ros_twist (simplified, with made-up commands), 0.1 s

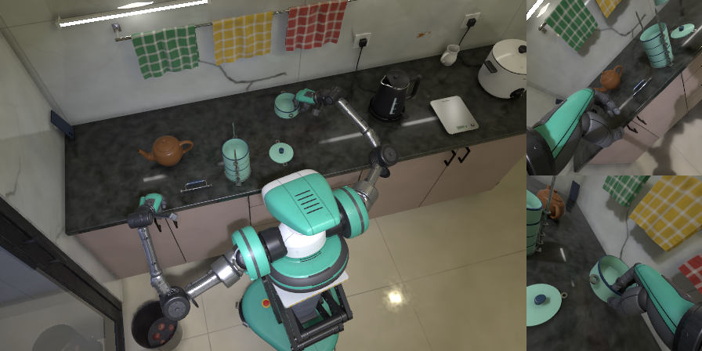R 624 -266 1054, 20 13 -97, 82 52 23, 0, tips 14 39 124, 24 50 126, 5 52 125, -10 43 56, -22 42 51. L 357 446 1105, 9 -3 -100, -92 39 -9, 25, tips 15 -27 124, 24 -67 126, 6 -66 125, -10 -40 66, -22 -39 60. Base. Camera -447 374 2518, 48 -21 -85, -41 -91 -1

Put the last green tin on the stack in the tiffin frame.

right_twist: {linear: {x: -0.069, y: 0.106, z: 0.118}, angular: {x: -0.03, y: -0.01, z: -0.06}}
right_gripper: {position: 0.000}
right_thumb: {thumb_x: 0.000, thumb_y: 0.000, thumb_z: 0.000}
right_index: {index_x: 0.000, index_y: 0.000, index_z: 0.000}
right_middle: {middle_x: 0.000, middle_y: 0.000, middle_z: 0.000}
right_ring: {ring_x: 0.000, ring_y: 0.000, ring_z: 0.000}
right_little: {little_x: 0.000, little_y: 0.000, little_z: 0.000}
left_twist: {linear: {x: 0.000, y: 0.000, z: 0.000}, angular: {x: 0.00, y: 0.00, z: 0.00}}
left_gripper: {position: 0.024}
left_thumb: {thumb_x: 0.000, thumb_y: 0.000, thumb_z: 0.000}
left_index: {index_x: 0.000, index_y: 0.000, index_z: 0.000}
left_middle: {middle_x: 0.000, middle_y: 0.000, middle_z: 0.000}
left_ring: {ring_x: 0.000, ring_y: 0.000, ring_z: 0.000}
left_little: {little_x: 0.000, little_y: 0.000, little_z: 0.000}
cmd_vel: {linear: {x: 0.000, y: 0.000}, angular: {z: 0.00}}
